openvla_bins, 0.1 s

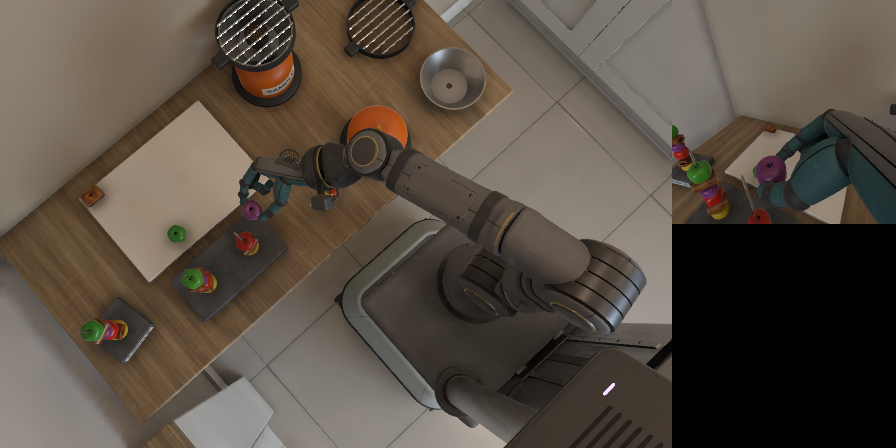R -126 -28 890, -50 68 54, -76 -64 10, 16, tips 12 17 105, 13 54 105, 5 37 54. Base. Camera 1084, 0 -16 -99

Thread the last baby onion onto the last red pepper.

127 129 128 128 128 128 1 128 128 128 128 128 128 128 128 128 128 128 128
